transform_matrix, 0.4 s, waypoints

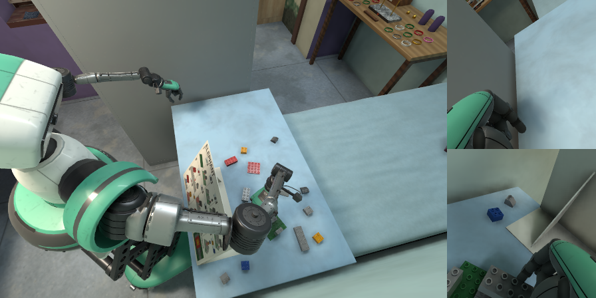R 318 -487 792, -8 -19 -98, -91 41 -1, 15, tips 15 24 124, 15 65 125, 7 45 63, -11 42 56, -22 42 51. L 607 200 868, 0 0 -100, -88 47 0, 14, tips 15 -27 124, 15 -67 125, 7 -43 74, -10 -40 66, -21 -39 60. Base. Camera 39 -489 1697, 44 30 -85, 53 -85 -3
right matrix: -0.400 -0.913 -0.081 0.318 -0.892 0.408 -0.194 -0.487 0.210 -0.005 -0.978 0.792; gripper: 0.015; thumb: 0.015 0.024 0.124; index: 0.015 0.065 0.125; middle: 0.007 0.045 0.063; ring: -0.011 0.042 0.056; little: -0.022 0.042 0.051
left matrix: -0.471 -0.882 -0.002 0.607 -0.882 0.471 0.004 0.200 -0.002 0.003 -1.000 0.868; gripper: 0.014; thumb: 0.015 -0.027 0.124; index: 0.015 -0.067 0.125; middle: 0.007 -0.043 0.074; ring: -0.010 -0.040 0.066; little: -0.021 -0.039 0.060
base: 0.000 0.000 0.000

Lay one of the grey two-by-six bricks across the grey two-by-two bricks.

right matrix: -0.389 -0.917 -0.092 0.317 -0.896 0.400 -0.193 -0.486 0.213 0.008 -0.977 0.775; gripper: 0.001; thumb: 0.017 0.047 0.118; index: 0.018 0.044 0.118; ring: -0.011 0.043 0.056; little: -0.021 0.040 0.052
left matrix: -0.470 -0.882 0.001 0.606 -0.882 0.470 0.001 0.200 -0.002 0.000 -1.000 0.867; gripper: 0.013; thumb: 0.015 -0.026 0.124; middle: 0.006 -0.044 0.074; ring: -0.010 -0.041 0.065; little: -0.021 -0.039 0.059
